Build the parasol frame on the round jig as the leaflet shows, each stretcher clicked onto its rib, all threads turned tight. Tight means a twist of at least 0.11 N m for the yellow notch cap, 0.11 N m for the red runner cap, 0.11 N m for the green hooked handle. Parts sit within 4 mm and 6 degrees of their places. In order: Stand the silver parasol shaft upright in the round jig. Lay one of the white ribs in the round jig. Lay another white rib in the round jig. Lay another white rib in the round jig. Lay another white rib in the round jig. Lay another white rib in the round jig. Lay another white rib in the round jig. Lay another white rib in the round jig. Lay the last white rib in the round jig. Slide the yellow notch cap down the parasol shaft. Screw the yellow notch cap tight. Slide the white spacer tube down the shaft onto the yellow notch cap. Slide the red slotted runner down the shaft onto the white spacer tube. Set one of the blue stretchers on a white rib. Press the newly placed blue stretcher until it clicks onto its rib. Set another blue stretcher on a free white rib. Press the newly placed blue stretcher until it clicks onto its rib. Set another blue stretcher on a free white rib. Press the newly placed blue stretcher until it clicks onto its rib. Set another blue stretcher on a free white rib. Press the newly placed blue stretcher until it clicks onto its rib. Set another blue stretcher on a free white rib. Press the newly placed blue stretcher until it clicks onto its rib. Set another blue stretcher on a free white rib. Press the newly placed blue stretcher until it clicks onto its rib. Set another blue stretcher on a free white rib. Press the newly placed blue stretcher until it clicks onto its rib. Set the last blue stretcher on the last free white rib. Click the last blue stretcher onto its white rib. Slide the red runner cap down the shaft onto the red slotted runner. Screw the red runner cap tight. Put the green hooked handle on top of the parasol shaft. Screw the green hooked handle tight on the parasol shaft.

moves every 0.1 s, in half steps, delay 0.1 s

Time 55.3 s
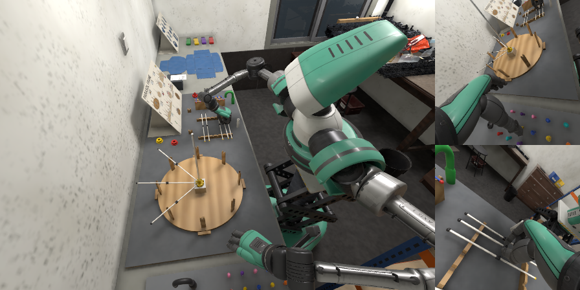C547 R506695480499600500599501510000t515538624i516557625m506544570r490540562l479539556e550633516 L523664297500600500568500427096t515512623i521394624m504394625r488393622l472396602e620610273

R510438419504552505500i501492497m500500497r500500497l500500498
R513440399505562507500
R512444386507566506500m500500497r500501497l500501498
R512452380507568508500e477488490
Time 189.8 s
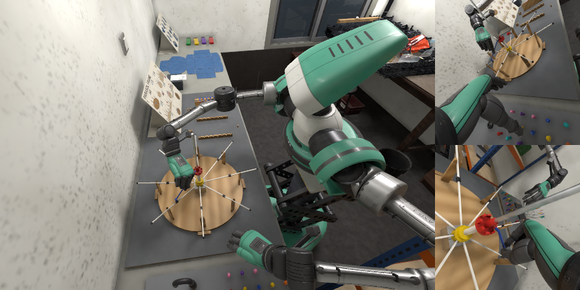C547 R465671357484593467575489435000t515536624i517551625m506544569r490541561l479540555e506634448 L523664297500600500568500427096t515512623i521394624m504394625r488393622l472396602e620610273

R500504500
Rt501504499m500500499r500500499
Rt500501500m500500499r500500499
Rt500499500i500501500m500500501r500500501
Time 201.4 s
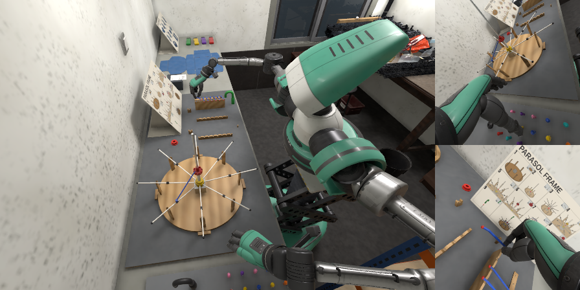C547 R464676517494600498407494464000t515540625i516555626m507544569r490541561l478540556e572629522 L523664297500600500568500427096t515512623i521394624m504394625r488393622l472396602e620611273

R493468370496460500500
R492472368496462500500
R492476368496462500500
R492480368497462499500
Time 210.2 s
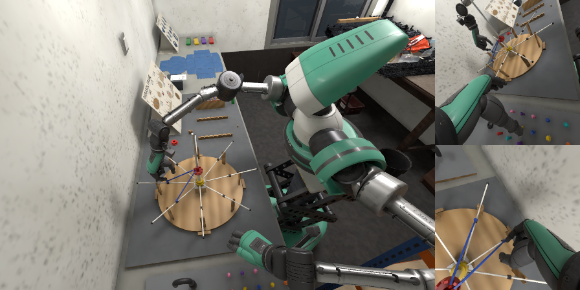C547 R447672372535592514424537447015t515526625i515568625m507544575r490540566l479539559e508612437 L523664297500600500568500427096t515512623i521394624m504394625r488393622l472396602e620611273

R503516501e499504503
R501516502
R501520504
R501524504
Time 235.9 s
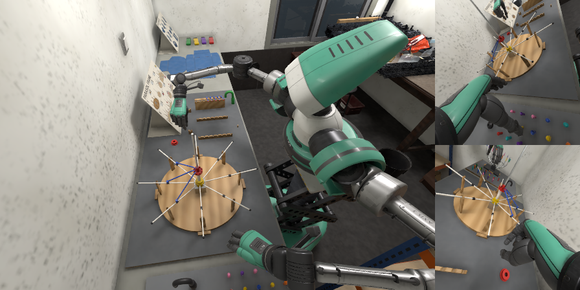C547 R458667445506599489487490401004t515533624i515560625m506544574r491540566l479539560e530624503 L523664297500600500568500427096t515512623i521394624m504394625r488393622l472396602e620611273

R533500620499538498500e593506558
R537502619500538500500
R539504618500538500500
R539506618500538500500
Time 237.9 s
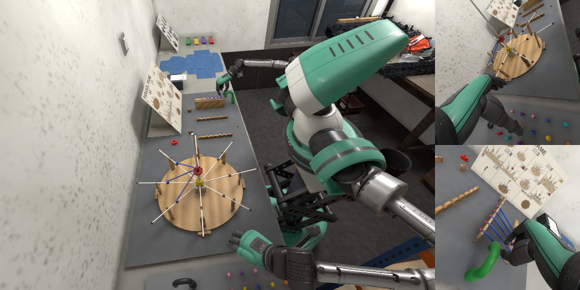C547 R503689546494600499401494486004t515533624i515560625m506544574r491540566l479539560e605632517 L523664297500600500568500427096t515512623i521394624m504394625r488393622l472396602e620611273

R499498498500500500500
R499500498
R500508500
R498514501
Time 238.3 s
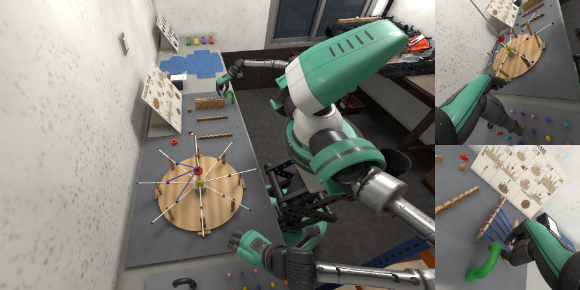C547 R503689545494600500401494486004t515533624i515560625m506544574r491540566l479539560e605632517 L523664297500600500568500427096t515512623i521394624m504394625r488393622l472396602e620611273

R498518501
R500520500
R500518500
R498512501t500503500i500497500
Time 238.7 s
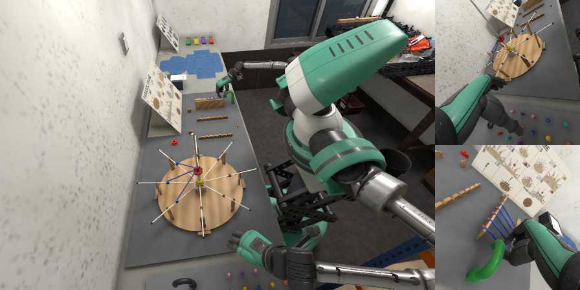C547 R503693545494600500401494486004t515533624i515560625m506544574r491540566l479539560e604632518 L523664297500600500568500427096t515512623i521394624m504394625r488393622l472396602e620611273

Rt500505500i501495500
R500502500i501495500
Rt500505500i501495500
Rt500505500i500495500
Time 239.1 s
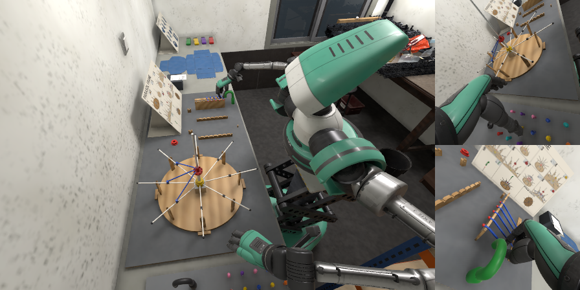C547 R503695546494600500401494486000t515537625i516556626m506544574r491540566l479539560e604632518 L523664297500600500568500427096t515512623i521394624m504394625r488393622l472396602e620611273

Rt500501500i500497500
Rt500504498i500496498m500500498r499500498l500500498
Ri501496498m500500497r499500497
R500498500t501509498i501495499m500500497l500500497
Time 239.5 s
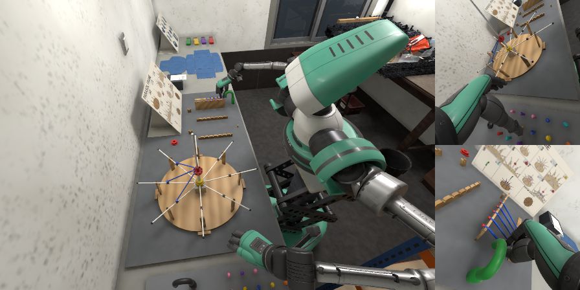C547 R503694546494600500401494486000t515537625i516552626m506544573r490540565l479539559e604632518 L523664297500600500568500427096t515512623i521394624m504394625r488393622l472396602e620611273

R500488500m500500497r500500497
R497472499m500500497r500501498l500501498
R484448493498502501500
R472430483i501493498r500501499l500501499
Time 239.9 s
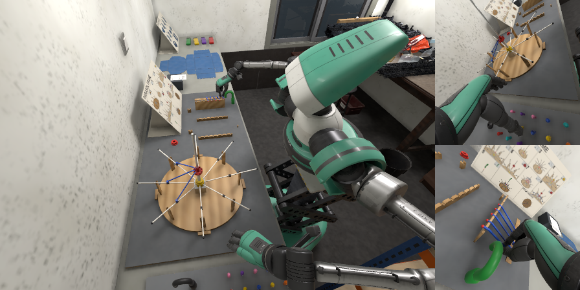C547 R502690545494600499401494486000t515540625i517554626m506544569r490541562l479540556e604632518 L523664297500600500568500427096t515512623i521394624m504394625r488393622l472396602e620611273

R460422457499500498500
R456422431499500496500
R459432409e487486505
R465446393497502497500e484490504
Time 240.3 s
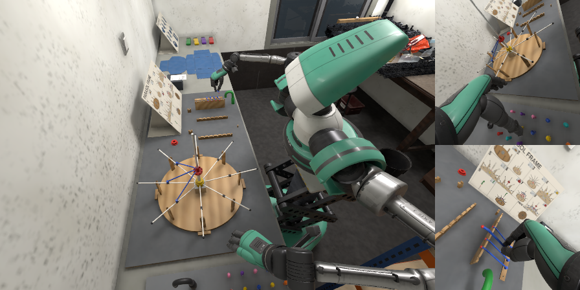C547 R494674535496600499401495487000t515540625i517554626m506544569r490541561l478540555e601627519 L523664297500600500568500427096t515512623i521394624m504394625r488393622l472396602e620611273

R470456383497502497500e482488505
R475468379e476490505
R477470378497500497500e471492507
R478478376496500495500e459494509
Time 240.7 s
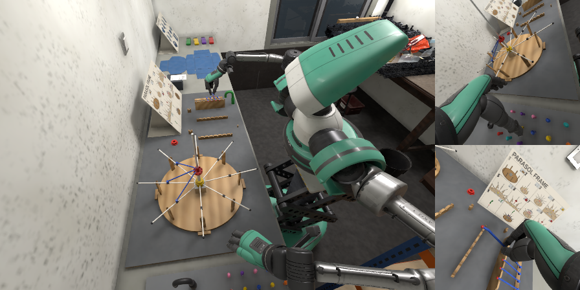C547 R488666510498600498401497488000t515539625i517554626m506544569r490541561l478540555e598625520 L523664297500600500568500427096t515512623i521394624m504394625r488393622l472396602e620611273

R480480375497502497500e450494509
R482482374e441500508
R482486374497500499500
R482486374496500500500
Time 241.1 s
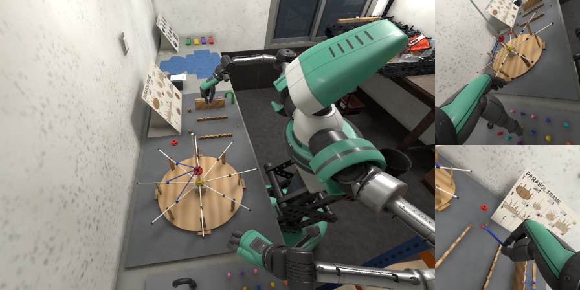C547 R484662483500600496401499489000t515539625i517554626m506544569r490541561l478540555e587624522 L523664297500600500568500427096t515512623i521394624m504394625r488393622l472396602e620611273

R485492373496502500500
R485494373496502501500
R485496373
R487498372497502503500
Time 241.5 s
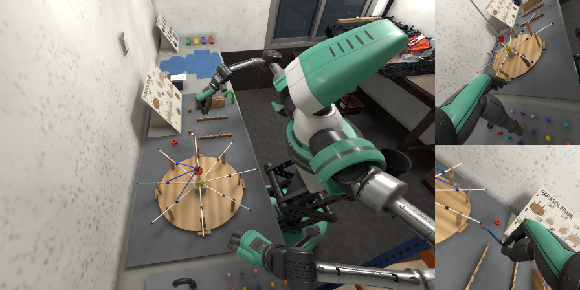C547 R480660456499600494401499490000t515539625i517554626m506544569r490541561l478540555e568625521 L523664297500600500568500427096t515512623i521394624m504394625r488393622l472396602e620611273

R487500372497502503500
R487504372497500503500e386508448
R487508372497500503500e386506432
R488510374497502503500e393506421
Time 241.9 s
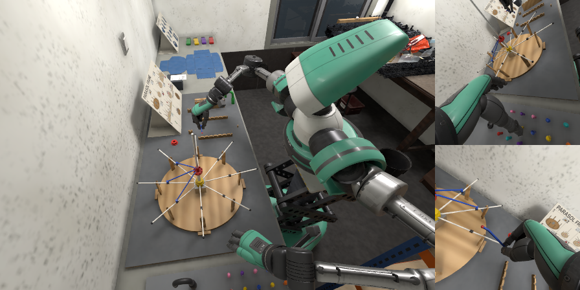C547 R477660429497600492401496490000t515539625i517554626m506544569r490541561l478540555e543628513 L523664297500600500568500427096t515512623i521394624m504394625r488393622l472396602e620610273

R491522375e402512413
R491526381497500503500e418512409
R492532402
R494530429
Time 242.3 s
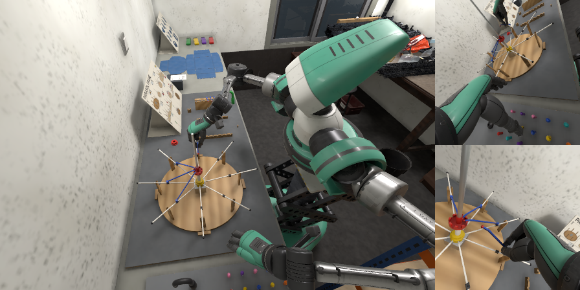C547 R475665403496599491401495491000t515539625i517554626m506544569r490541561l478540555e522630495 L523664297500600500568500427096t515512623i521394624m504394625r488393622l472396602e620610273

R496518463
hold
hold
R501500502500500500500
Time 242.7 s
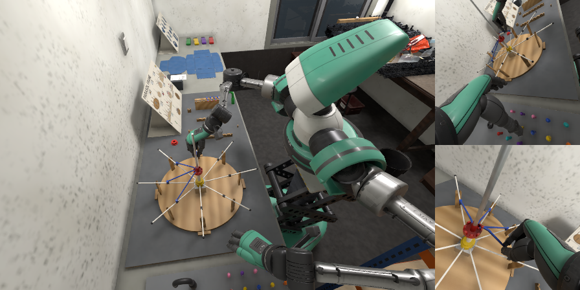C547 R474668396495599491401495492000t515539625i517554626m506544569r490541561l478540555e516632487 L523664297500600500568500427096t515512623i521394624m504394625r488393622l472396602e620610273

hold
R502502499503502501500
R502504499505502502500
R503508497508502503500
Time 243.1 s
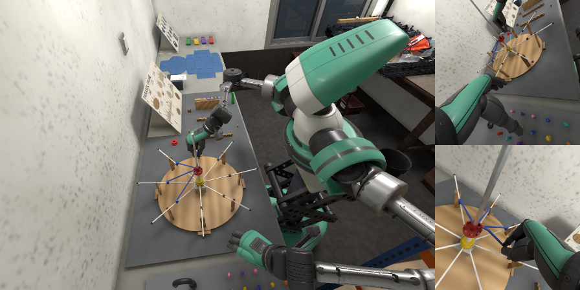C547 R474669396495600492400494492000t515539625i517554626m506544569r490541561l478540555e516632486 L523664297500600500568500427096t515512623i521394624m504394625r488393622l472396602e620610273

R503510497508502505500
R503510497508502503500
R502510499505502502500
R500510500504502500500
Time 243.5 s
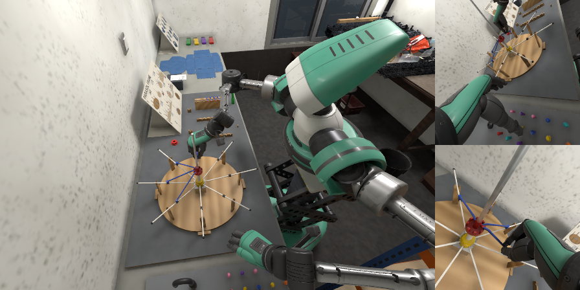C547 R474671395492600497401492493000t515539625i517554626m506544569r490541561l478540555e515632484 L523664297500600500568500427096t515512623i521394624m504394625r488393622l472396602e620610273

R500508500
R499504498503500501500
Rt501505498i501495498
R500500500t500502500i500498500
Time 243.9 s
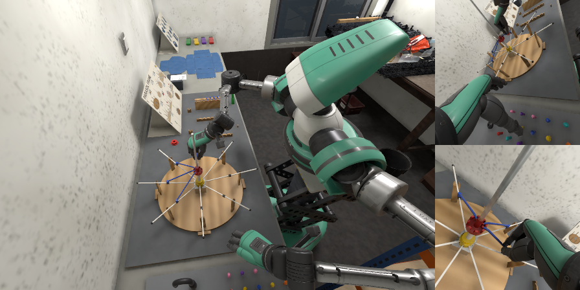C547 R474672395492600500401492494000t515539625i517554626m506544569r490541561l478540555e514633482 L523664297500600500568500427096t515512623i521394624m504394625r488393622l472396602e620610273

R498500501t500499500i500501500
Ri499503501
Rt500500499i499504500
Rt500499499i499505500
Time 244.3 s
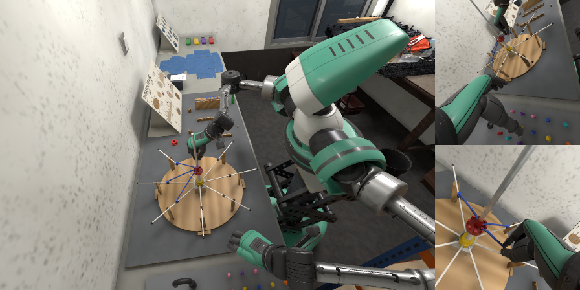C547 R474672395492600500401492494000t515537625i516554626m506544569r490541561l478540555e514633482 L523664297500600500568500427096t515512623i521394624m504394625r488393622l472396602e620610273

Rt500495499i499509500m500500501r500500501l500500501
Rt500493499i499512499m500500503r500500502l500500502
Rt500496500i499507499m500500504r500499503
Rt501499500i500502499m500500502r500499503l500500502
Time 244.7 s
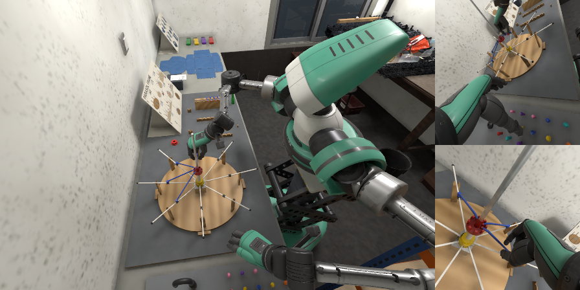C547 R474672395492600500401492494006t515532624i516562626m506544571r490541563l478540557e514633482 L523664297500600500568500427096t515512623i521394624m504394625r488393622l472396602e620610273

Rt500502500i500498500m500500502r500500502
Rm500500502r500500502
R500498500t500501500
R501490502l501499501
R501482502500496500500
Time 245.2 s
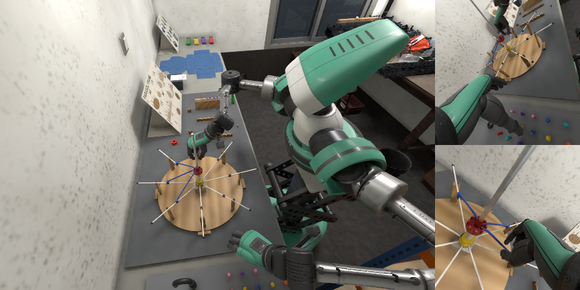C547 R474672395492600500401492494005t515533624i516561625m506544574r490540566l478540558e514633482 L523664297500600500568500427096t515512623i521394624m504394625r488393622l472396602e620610273

R500478504499484498500
R499476509497472497500
R495478515497460497500
R493486520498450494500e533490552
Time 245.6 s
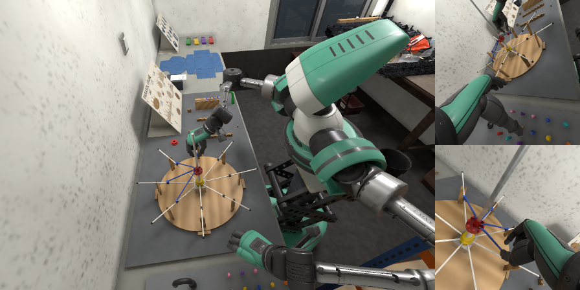C547 R474668396493600498402493479005t515533624i516561625m506544574r490540566l479539559e516632486 L523664297500600500568500427096t515512623i521394624m504394625r488393622l472396602e620610273

R494492524500444494500
R495496526500444494500
R495502526498444494500
R494506524498444494500
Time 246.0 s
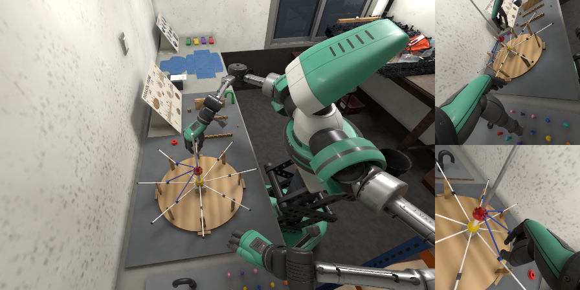C547 R473666401499600496418497443005t515533624i516561625m506544574r490540566l479539559e523630496 L523664297500600500568500427096t515512623i521394624m504394625r488393622l472396602e620610273

R494508524497444497500
R496510523496444500500
R496510523494444500500
R497512520494444500500
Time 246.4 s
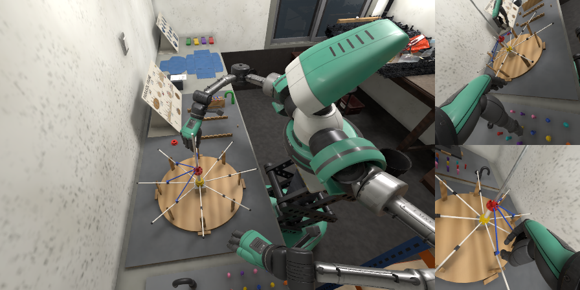C547 R472668406503600494448496415005t515533624i516561625m506544574r490540566l479539559e527633500 L523664297500600500568500427096t515512623i521394624m504394625r488393622l472396602e620610273

R499516520494444500500
R500520517494446500500
R502520512496454500500e489510487
R503518507497466499500
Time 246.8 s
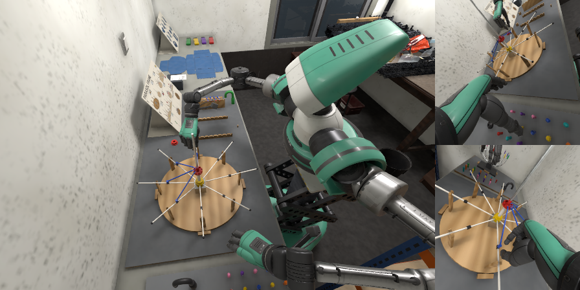C547 R472672410506599491485492401005t515533624i516561625m506544574r490540566l479539559e526637499 L523664297500600500568500427096t515512623i521394624m504394625r488393622l472396602e620610273

R501510504497482499500
hold
hold
hold
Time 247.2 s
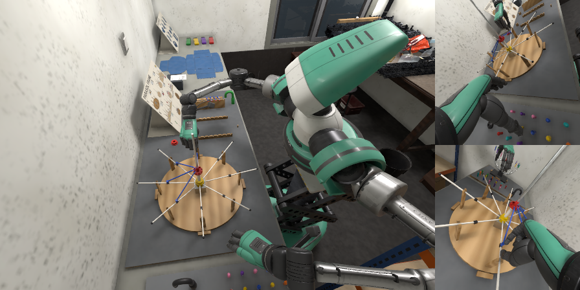C547 R472674411508599490497490401005t515533624i516561625m506544574r490540566l479539559e525638498 L523664297500600500568500427096t515512623i521394624m504394625r488393622l472396602e620611273

R500504500503500501500
R500508500
R503512501
R503516501
R501518502
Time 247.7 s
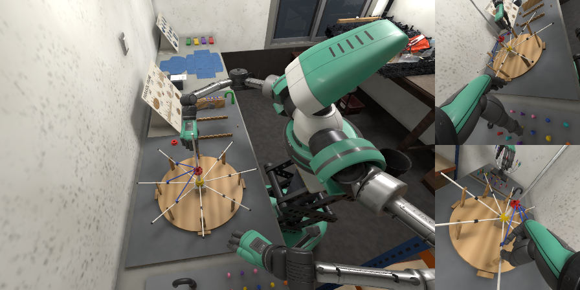C547 R472675411507599491497492400005t515533624i516561625m506544574r490540566l479539559e525638498 L523664297500600500568500427096t515512623i521394624m504394625r488393622l472396602e620611273

R501522502i500501500
R499526503
R500526504504500499500
R500522504i499503501
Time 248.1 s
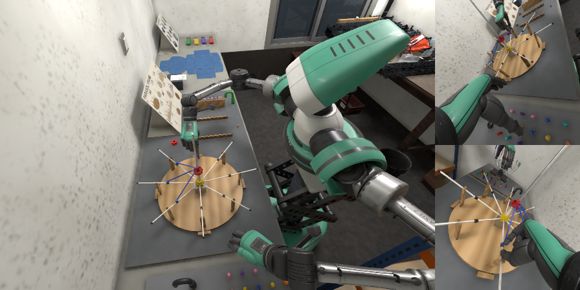C547 R472676410506599490497490401004t515533624i516560625m506544574r490540566l479539559e525639498 L523664297500600500568500427096t515512623i521394624m504394625r488393622l472396602e620611273

R500516504
R500506504
R500494504i499503502
R501488502i499503501
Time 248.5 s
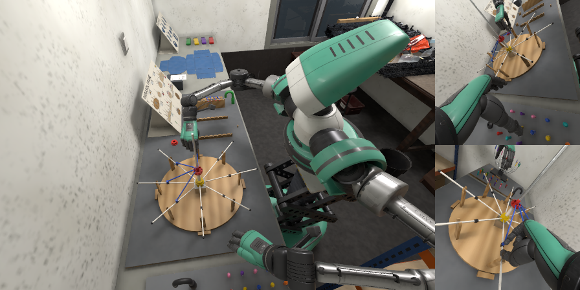C547 R472676410507599491496491400005t515533624i516561625m506544574r490540566l479539559e525639498 L523664297500600500568500427096t515512623i521394624m504394625r488393622l472396602e620611273

R500482500
Ri500499499
hold
Ri500499500
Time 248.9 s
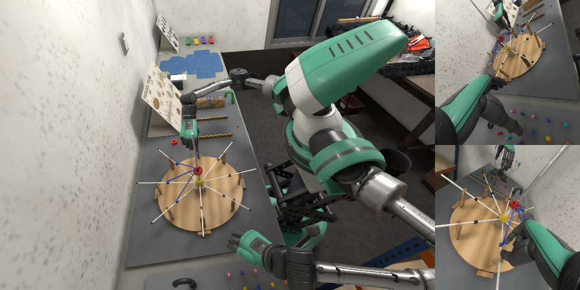C547 R472673411507599492496492400006t515533624i515563626m506544574r490540566l479539559e525638497 L523664297500600500568500427096t515512623i521394624m504394625r488393622l472396602e620611273

hold
R501496502i500499500
R503488514500504500500
R507478534500510500500
R511472567501520502500i500499500
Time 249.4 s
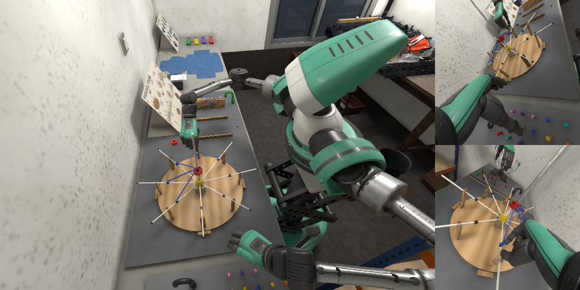C547 R472672412507599492495492400005t515533624i515561626m506544574r490540566l479539559e526637498 L523664297500600500568500427096t515512623i521394624m504394625r488393622l472396602e620611273

R514472598503530503500
R514480619508536503500
R513488628510540503500
R511496629511542502500
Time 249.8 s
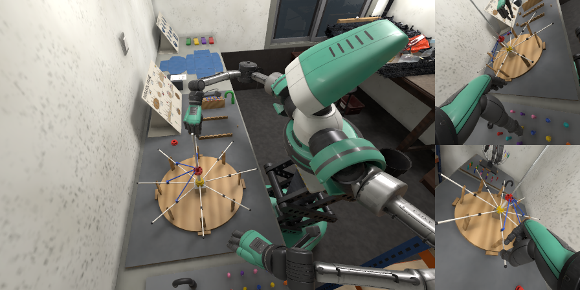C547 R475667431503600493476494403005t515533624i515560626m506544574r490540566l479539559e540633511 L523664297500600500568500427096t515512623i521394624m504394625r488393622l472396602e620611273

R509500629511542502500
R509504629511542500500
R509506629511542500500
R507508630508542499500
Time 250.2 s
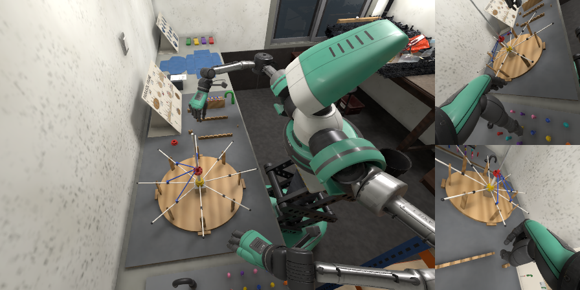C547 R477667459501600500447500415005t515533624i515560626m506544574r490540566l479539559e560627520 L523664297500600500568500427096t515512623i521394624m504394625r488393622l472396602e620611273

R507512630504542500500e570484510
R505516631503542501500
R505518631501542502500
R505522631499542503500
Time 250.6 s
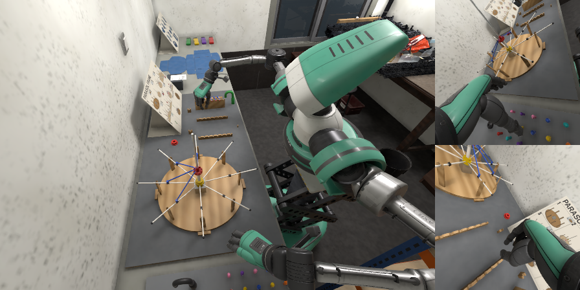C547 R478670487501600503423503436005t515533624i515560626m506544574r490540566l479539559e576623522 L523664297500600500568500427096t515512623i521394624m504394625r488393622l472396602e620611273

R505524629498542505500
R503530630497542508500
R502536628497540508500e519502499
R500544622498536505500e504508500
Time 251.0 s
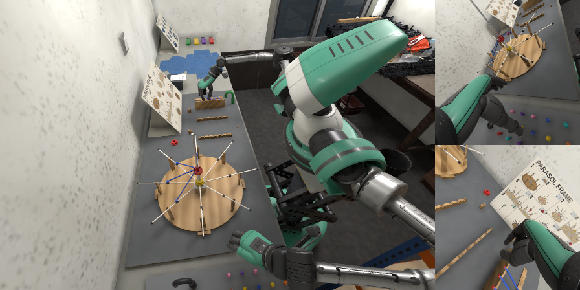C547 R479675514498600500407499463005t515533624i515560626m506544574r490540566l479539559e585620522 L523664297500600500568500427096t515512623i521394624m504394625r488393622l472396602e620611273

R498550612500532504500e490508502
R496554589501522504500e484512502
R495548564501510502500
R496528534
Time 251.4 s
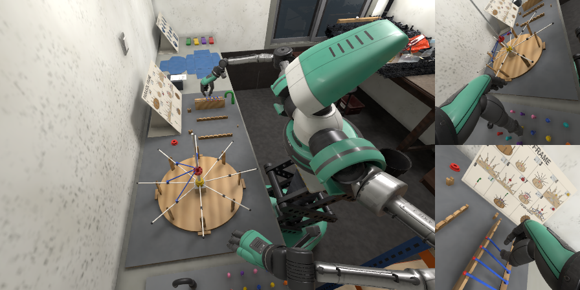C547 R479685538495600499401495485005t515533624i515560626m506544574r490540566l479539559e584622522 L523664297500600500568500427096t515512623i521394624m504394625r488393622l472396602e620611273

R497508510501500502500
hold
hold
hold
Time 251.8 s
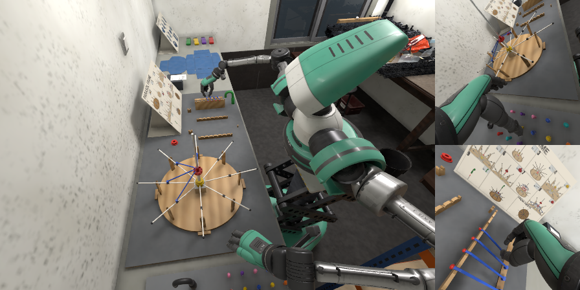C547 R479689542494600499401494486005t515533624i515560626m506544574r490540566l479539559e582624522 L523664297500600500568500427096t515512623i521394624m504394625r488393622l472396602e620611273

hold
R500508500
R500514500
R499518498
